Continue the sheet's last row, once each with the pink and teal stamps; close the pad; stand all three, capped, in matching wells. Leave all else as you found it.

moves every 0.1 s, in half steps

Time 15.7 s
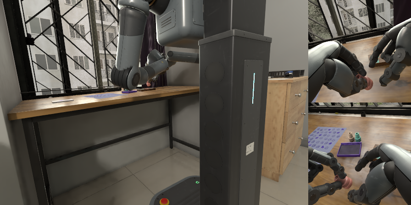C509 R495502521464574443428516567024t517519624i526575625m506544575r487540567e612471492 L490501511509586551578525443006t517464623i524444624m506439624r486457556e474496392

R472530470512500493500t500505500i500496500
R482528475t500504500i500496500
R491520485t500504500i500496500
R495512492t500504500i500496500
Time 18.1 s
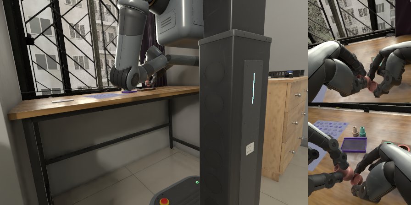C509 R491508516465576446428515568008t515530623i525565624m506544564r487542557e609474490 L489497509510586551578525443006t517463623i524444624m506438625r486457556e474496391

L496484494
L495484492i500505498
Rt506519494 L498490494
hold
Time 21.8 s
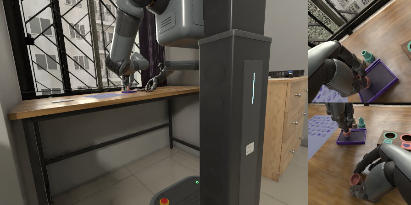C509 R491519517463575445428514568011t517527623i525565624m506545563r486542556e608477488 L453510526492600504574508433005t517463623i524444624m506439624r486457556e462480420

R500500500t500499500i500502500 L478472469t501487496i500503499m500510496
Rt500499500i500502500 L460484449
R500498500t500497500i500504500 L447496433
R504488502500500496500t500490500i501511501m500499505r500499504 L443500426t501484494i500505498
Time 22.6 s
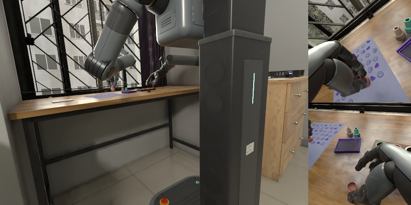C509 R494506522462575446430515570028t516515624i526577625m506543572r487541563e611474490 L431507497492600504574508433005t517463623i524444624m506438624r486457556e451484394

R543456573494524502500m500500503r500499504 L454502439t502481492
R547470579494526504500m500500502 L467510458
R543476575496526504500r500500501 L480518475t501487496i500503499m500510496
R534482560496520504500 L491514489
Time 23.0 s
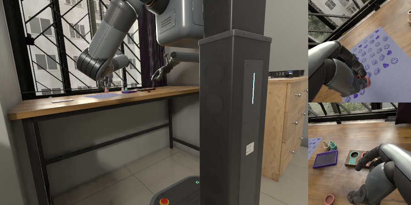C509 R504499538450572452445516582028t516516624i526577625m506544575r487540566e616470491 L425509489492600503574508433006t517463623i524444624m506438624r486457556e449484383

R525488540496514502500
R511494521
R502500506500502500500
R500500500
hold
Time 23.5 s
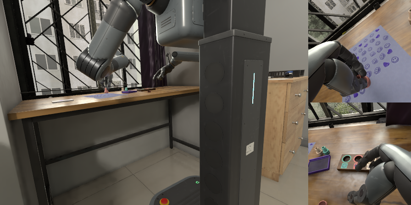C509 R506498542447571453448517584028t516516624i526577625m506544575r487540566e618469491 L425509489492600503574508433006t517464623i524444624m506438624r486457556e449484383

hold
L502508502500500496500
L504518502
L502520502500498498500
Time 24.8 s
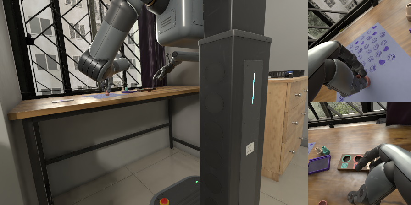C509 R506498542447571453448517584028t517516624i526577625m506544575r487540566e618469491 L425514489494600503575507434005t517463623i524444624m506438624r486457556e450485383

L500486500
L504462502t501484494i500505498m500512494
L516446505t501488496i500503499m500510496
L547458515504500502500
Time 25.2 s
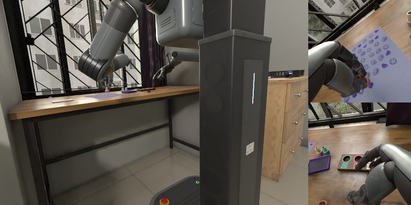C509 R506498542447571453448517584028t517516624i526577625m506544575r487540566e618469491 L427507490494600503575506434006t517463623i524444624m506438624r486457556e450485385

L578478527504500506500t501487496e514508525
L592492532505500508500t501486495i500504499
L597498534506500506500t501484494m500511495
L598502531506502506500t502482494i500506498m500512495
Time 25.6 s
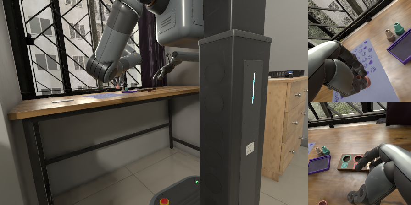C509 R506498542447571453448517584028t517516624i526577625m506544575r487540566e618469491 L445504496490599507575512435006t517464623i524444624m506438624r486457556e455487391

L598500531504502506500t502480493m500513494
L598500531504500506500e533508546
L599502533506500506500e533504546
L597500534506500506500t502481492i500506497e539504545
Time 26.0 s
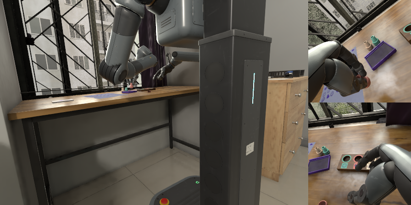C509 R506498542447571453448517584028t517516624i526577625m506544575r487540566e618469491 L467504503485598511574519435005t517463623i524444624m506438624r486457556e462489401

L596500532506500506500e543502547
L590500528506502506500
L580500527504502506500
L560506520504500504500
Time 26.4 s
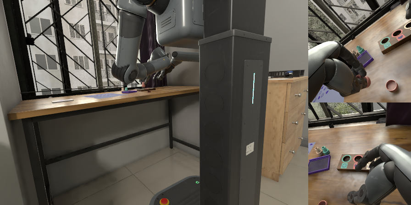C509 R506498542447571453448517584028t517516624i526577625m506544575r487540566e618469491 L486504510481597515572525436005t517463623i524445624m506438624r486457556e472489411

L539510511t501484494i500505499
L518510505502500502500t501486495i500504499m500512495
Lt501488496i500503499m500511495
hold
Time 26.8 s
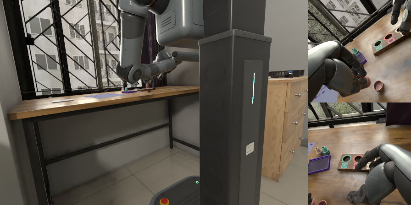C509 R506498542447571453448517584028t516516624i526577625m506544575r487540566e618469491 L492505512479596517572527436006t517463623i524444624m506438624r486457556e475489413

hold
L513508507509502507500i500503499
L525516514517502517500
L523520508522500523500
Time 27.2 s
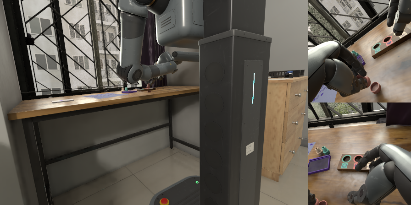C509 R506498542447571453448517584028t517516624i526577625m506544575r487540566e618469491 L494507514473593523570536438006t517464623i524444624m506438624r486457556e475489413

L514520499519500521500e492498499
L506518496513500513500
L502512498
L502508496
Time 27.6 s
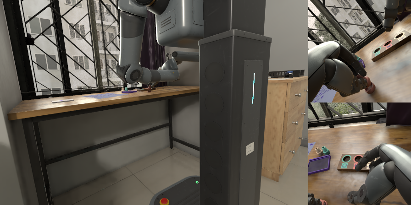C509 R506498542447571453448517584028t517516624i526577625m506544575r487540566e618469491 L496511514463587532566549442006t517464623i524444624m506438624r486457556e475489413

L506504494
L509502491
L509502491498500498500
L502500498489500489500
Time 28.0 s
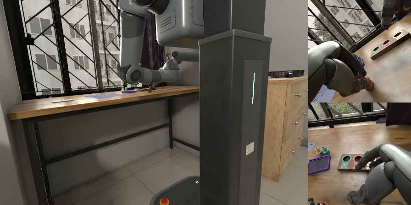C509 R506498542447571453448517584028t517516624i526577625m506544575r487540566e618469491 L497511512464588532566548442006t517464623i524444624m506438624r486457556e475490412

L492498507478500477500
L489500511474500472500
L487502511474500470500
L487506511476500472500
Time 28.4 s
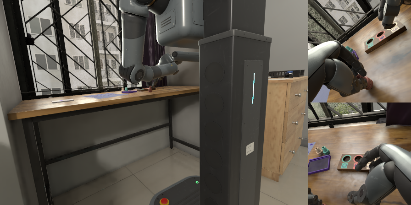C509 R506498542447571453448517584028t517516624i526577625m506544575r487540566e618469491 L496511513482597515573523436006t517463623i524444624m506438624r486457556e478490413

L487512509478500477500
L490516505485500485500t501485495i500504499
L496520502t501483493i500505498m500513494
L498520500t501481493i500506498m500514494
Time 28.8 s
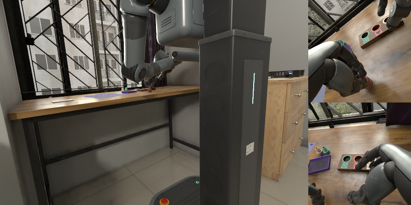C509 R506498542447571453448517584028t517516624i526577625m506544575r487540566e618469491 L495512515494600505574508434005t517463623i524444624m506438624r486457556e479489416

hold
L498510500496498498500m500513494
L498502500496498496500
L498500500m500514494
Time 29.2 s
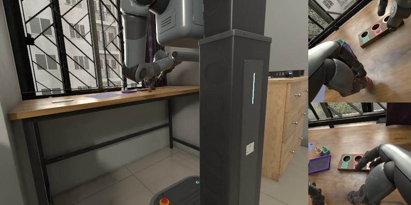C509 R506498542447571453448517584028t517516624i526577625m506544575r487540566e618469491 L495512515495600504575506434005t517462623i524445624m506438624r486457556e480489416

hold
L498502500500500500500
hold
L500504500
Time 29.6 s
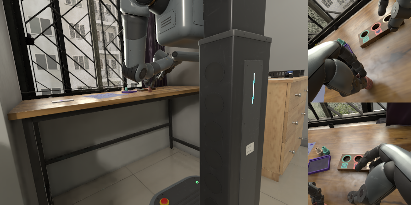C509 R506498542447571453448517584028t517516624i526577625m506544575r487540566e618469491 L494512515496600503575505434005t517463623i524445624m506438624r486457556e480489416

L502510498500500502500
L504518498502500504500e492502495
L502526498
L500530498
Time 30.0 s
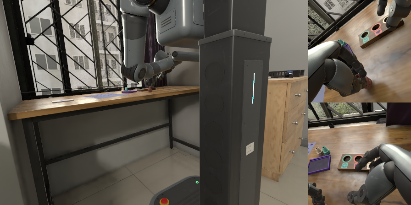C509 R506498542447571453448517584028t516516624i526577625m506544575r487540566e617469491 L495512515494600505575508434004t517462623i524445624m506437624r486457556e479489416

hold
L498520498t502482492i499507497m500513496
L496508498496500498500
L496496500496500496500
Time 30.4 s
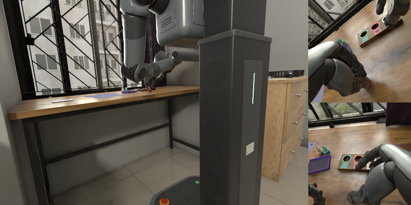C509 R506498542447571453448517584028t516516624i526577625m506544575r487540566e618469491 L495513514495600504575507434002t517460622i524448623m506435625r486457556e479489416

L498492502498500496500
Lt501487495i500501500
Lt501491497m500513495
hold
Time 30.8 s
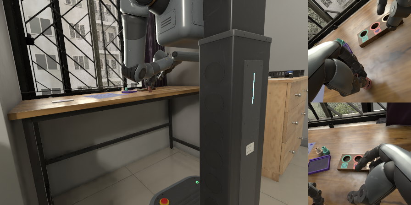C509 R506498542447571453448517584028t517516624i526577625m506544575r487540566e618469491 L495512514497600503575504434002t517460622i524449622m506435626r486457556e479489416

L500502500i500501500
L500512498502500502500m500512495
L500522498502500506500
L500524498502500504500
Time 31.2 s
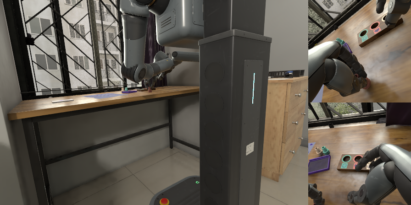C509 R506498542447571453448517584028t516516624i526577625m506544575r487540566e618469491 L495514515494600504575507434002t517461622i524450623m506435625r486457556e479489416

L500528498t501487495i500501499m500512495
L498526498t501485494i500503498m500513495
L496522498t502482493
L496504500496500496500t502483493
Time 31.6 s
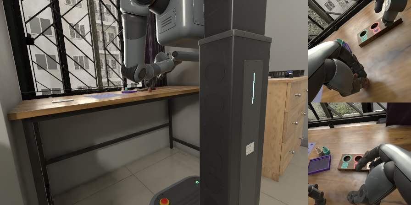C509 R506498542447571453448517584028t517516624i526577625m506544575r487540566e618469491 L495514514494600506574509434002t517461622i524449622m506435625r486457556e479489415

L494488500494500494500
L496486500m500514495
L500490500t501487495i500503499m500513495
Lt501490497i500501500m500511496
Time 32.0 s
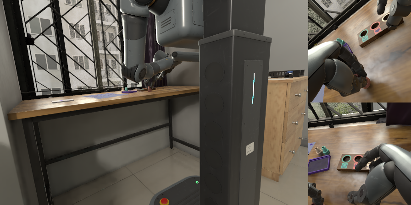C509 R506498542447571453448517584028t517516624i526577625m506544575r487540566e618469491 L494512514496600503575505434002t518460622i524449622m506435625r486457556e480489416

hold
Lt500492497m500508497
Lt500497499i500501500m500503499
L500498500t500500499i500500499m500499500
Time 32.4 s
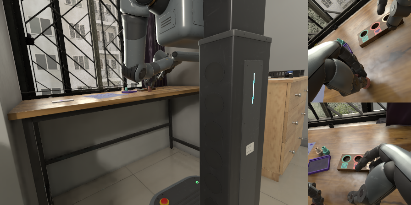C509 R506498542447571453448517584028t517516624i526577625m506544575r487540566e618469491 L495512514496600503575505434002t518461622i524448623m506435625r486457556e480489416

Lt500501500i500498500m500499500
Lt500501500i500497500m500498500
Lt500502500i500497501m500498500
Lt500507500i501492501m500495499r500501502
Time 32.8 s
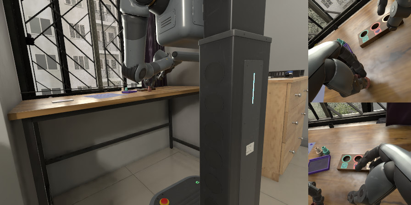C509 R506498542447571453448517584028t517516624i526577625m506544575r487540566e618469491 L495512515496600503575505434007t517463622i524446623m506432626r486457556e480489416

Lt500513500i501486501m500492499r500502505
Lt499512501i501486501m500495499r500503506
Lt499509501i501490501m500499500r500502507
Lm500503500r500501505
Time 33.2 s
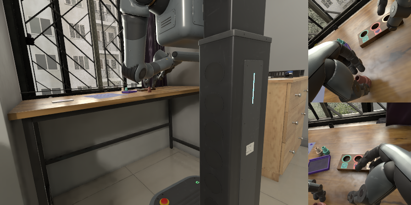C509 R506498542447571453448517584028t516516624i526577625m506544575r487540566e618469491 L495512514496600503575505434030t517475623i526431624m506426625r487460562e480489416

Lr500500504
Li500499500
L500498500
hold
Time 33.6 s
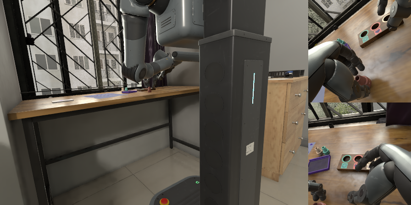C509 R506498542447571453448517584028t517516624i526577625m506544575r487540566e618469491 L495512515496600503575505434032t517477623i526429624m506429625r487460566e480489416

L500498500
L500498500
L500494500
L500490500
L500484500
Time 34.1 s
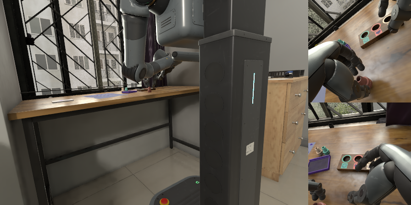C509 R506498542447571453448517584028t517516624i526577625m506544575r487540566e618469491 L495510515496600503575505434032t517477623i526429624m506429625r487460566e480488417

L500476498
L500468500
L498462502
L486460507502504502500e483488511
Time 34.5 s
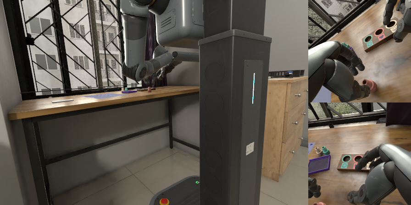C509 R506498542447571453448517584028t516516624i526577625m506544575r487540566e618469491 L494504515496600503575505434032t517477623i526429624m506429625r487460566e480487419

L469464516506510506500e464486506
L442480530509514507500e432478505
L419494542511516507500e408464502
L409498546511516507500e425472495
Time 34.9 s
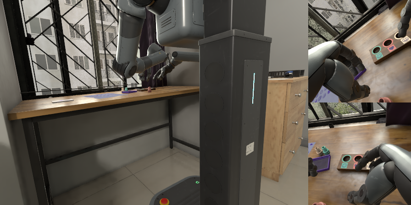C509 R506498542447571453448517584028t517516624i526577625m506544575r487540566e618469491 L483499521492599509567513427032t517477623i526429624m506429625r487460566e466482420

L407498546511516507500e451482489
L409500546513518509500
L407500546513518509500
L405502547513516507500
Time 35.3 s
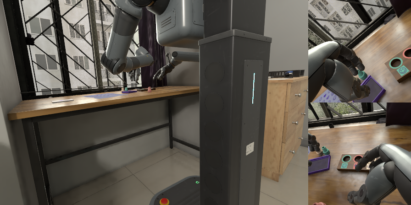C509 R506498542447571453448517584028t517516624i526577625m506544575r487540566e618469491 L463499532487597519556523421032t517477623i526429624m506429625r487460566e456478418

L407502546513516507500
L421514542511516507500
L436528532508512505500
L461538519506506504500
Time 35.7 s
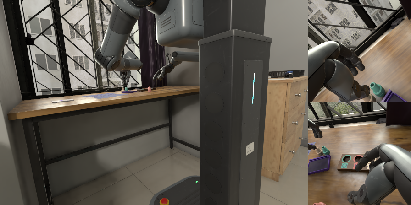C509 R506498542447571453448517584028t517516624i526577625m506544575r487540566e618469491 L445502541485595527546531417032t517477623i526429624m506429625r487460566e451474418

L486540505
L500528500
Le496498498
hold
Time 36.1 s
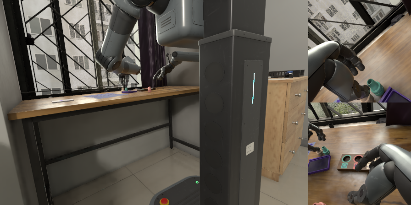C509 R506498542447571453448517584028t517516624i526577625m506544575r487540566e618469491 L444508542485595528545532417032t517477623i526429624m506429625r487460566e452475418

hold
L510510501t500497500i500502500m500503500
L518522503t500495500i500504500m500505500
L516526503m500505500
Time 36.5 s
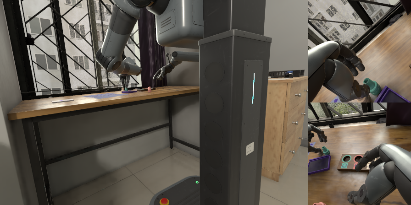C509 R506498542447571453448517584028t517516624i526577625m506544575r487540566e618469491 L445510542485595529546532417027t517475623i526431624m506431625r487460566e453475418

L508524501t500496500i500504500m500505500
L502516500t500496500i500504500m500505500
L500510500i500504500m500505500
Lt500496500i500504500m500505500
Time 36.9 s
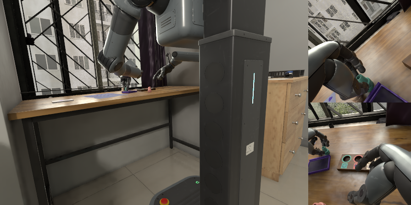C509 R506498542447571453448517584028t517516624i526577625m506544575r487540566e618469491 L446514543485595529546532417017t517470623i525436624m506438625r487460566e455476419

Lt500496500i500504500m500505500
Lt500496500i500504500m500501500
Lt500501500i500504500
Li500504500m500500499
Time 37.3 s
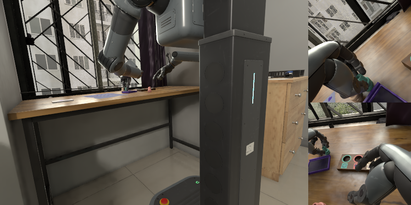C509 R506498542447571453448517584028t516516624i526577625m506544575r487540566e618469491 L446514543485595529546532417013t517469624i525440625m506439625r487460566e455476419

Lt500498499i500499500m500502499
Lt501488497i500502499m500506498r500500499
L500496498t502479493i500506497m500509496r500500497
L502468498t503475491i499511496m500512495
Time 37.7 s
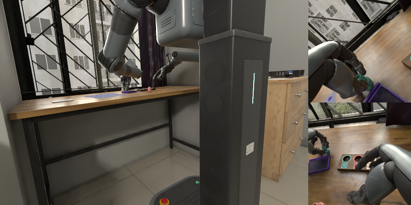C509 R506498542447571453448517584028t517516624i526577625m506544575r487540566e618469491 L446513543485595528546532417009t517466623i525441624m506440625r487460565e454476419

L508442499502500498500t502478492r500500497
L540440493503500492500r500500497
L573456485507500483500
L595478479510500475500r500500497e519524483
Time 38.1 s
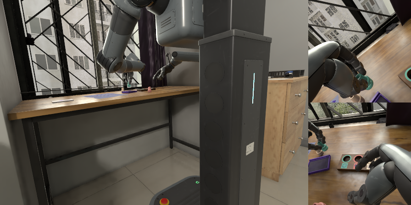C509 R506498542447571453448517584028t516516624i526577625m506544575r487540566e618469491 L455502541491594532548532418008t517465623i525442624m506440625r487460561e454477417

L603494479512500473500r500500497
L605502477512498473500
L605502479510498473500r500499498
L601502479510500475500
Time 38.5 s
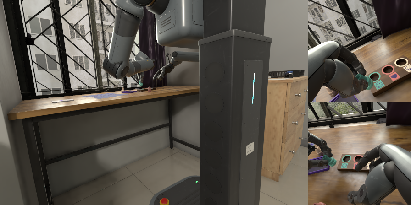C509 R506498542447571453448517584028t517516624i526577625m506544575r487540566e618469491 L478501536510591540555528421008t517465623i525442624m506440625r487459558e462484413

L593502482510500477500e525520484
R500504500 L573502485509500481500r500499499e503506492
R500510500 L551502488505500486500e502504494
L526502494
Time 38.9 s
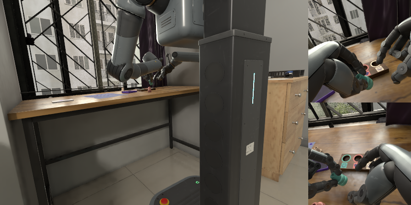C509 R506499542447571453448517584028t517516624i526577625m506544575r487540566e617469490 L495501533522586546559525423008t517465623i525442624m506440625r487458557e466487410

hold
hold
L500500500
R496502496502502498500t500503500i500498500
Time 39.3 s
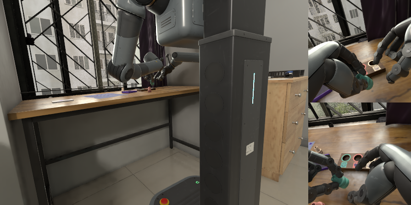C509 R506500542447571453448517584028t517516624i526577625m506544575r487540566e617469490 L496501533523586545559525423008t517465623i525442624m506440625r487458557e466487410

R477512486506502494500t500505500i499496500
R460524477509500489500
R462528477t500504500i499496500
R475528482t500504500i499496500
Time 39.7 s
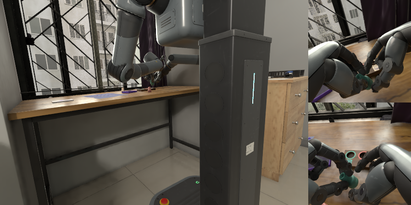C509 R499505538451575457450516585021t517521624i526572625m506544575r487540566e613472491 L496501533523586545559525423008t517465623i525442624m506440625r487458557e466487410

R487520487t500504500 Lt501480492r500499499
R495512492t500504500i499496500
Rt500504500i499496500
Rt500504500i499496500
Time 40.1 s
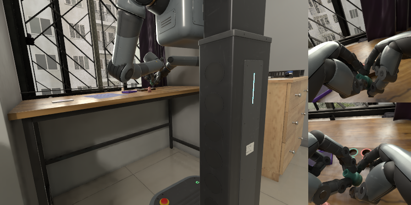C509 R498507537450575457450516585014t517525624i525568625m506544575r487540566e612474490 L496501533523586545559525423008t516465623i525442624m506440625r486457556e466487410

Rt500504500i499496500
Rt500504500i500501500
Rt500504500i500501500
Rt501507498i500492498m500500499
